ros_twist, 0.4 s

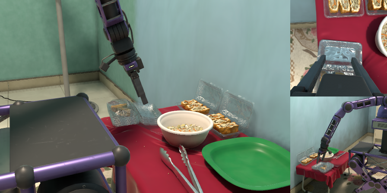R 531 328 88, 33 -5 -94, -16 -99 0, 67. Camera 161 -570 434, 37 87 -33, 92 -39 -1

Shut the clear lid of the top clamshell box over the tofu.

twist: {linear: {x: -0.035, y: -0.052, z: 0.180}, angular: {x: 0.00, y: 0.00, z: 0.01}}
gripper: {position: 0.080}
